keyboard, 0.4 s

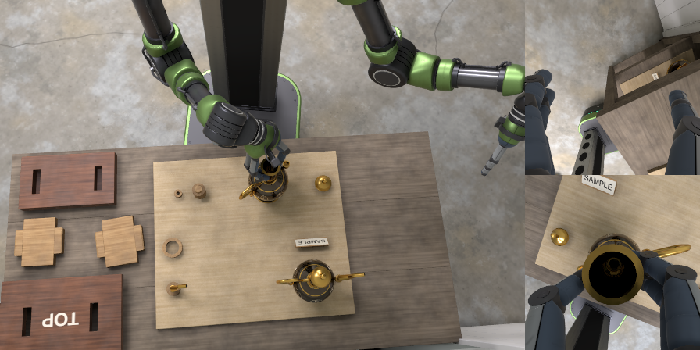R 51 1187 343, 19 92 -33, -86 0 -51, 23, tips 0 -20 145, 12 19 146, -12 20 146. L 649 1225 419, 11 99 -6, -49 0 -87, 126, tips 0 75 145, 12 -74 147, -12 -74 147. Base. Camera 1388, 3 96 27, 100 -3 0

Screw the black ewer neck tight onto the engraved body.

R> d1 s2 e48 x17 thumb 0 4 -1 index 0 -3 -1 middle 0 -4 -1
